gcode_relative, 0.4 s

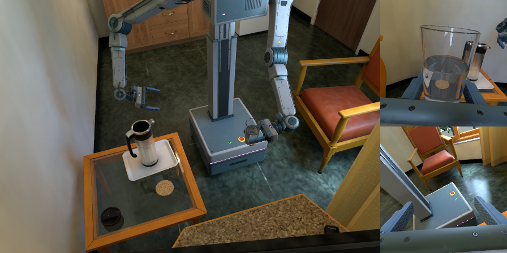R 137 -481 734, 13 92 -36, 92 -25 -31, 110. L 560 -120 728, -5 -99 -11, -100 5 0, 61. Camera 1348 -585 1692, -69 16 -70, 28 96 -6

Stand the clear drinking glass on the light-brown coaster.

T1 G91 G1 X22.4 Y64.3 Z28.2 A0.0 B-3.3 C15.1 S110.0
T2 G91 G1 X0.0 Y0.0 Z0.0 A0.0 B0.0 C0.0 S51.1
